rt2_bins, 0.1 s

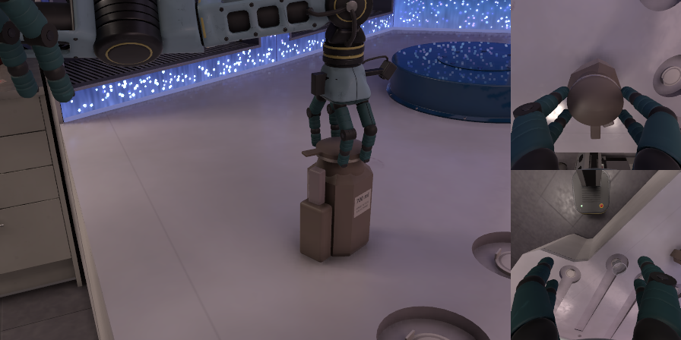R 409 53 396, 0 0 -100, 0 100 0, 112, tips 19 -66 131, 19 66 131, -19 66 131, -19 -66 131. L 536 580 176, 0 0 -100, 71 -71 0, 69, tips 19 42 130, 19 -44 131, -19 -43 131, -19 41 131. Camera 738 -213 517, -36 83 -42, 92 39 -3

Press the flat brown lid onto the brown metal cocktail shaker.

0 128 128 128 128 128 128 0 128 128 128 128 128 128 128 128 128 128 128 128 127 126 137 128 128 128 1 127 136 128 128 121 127 128 125 128 128 132 128
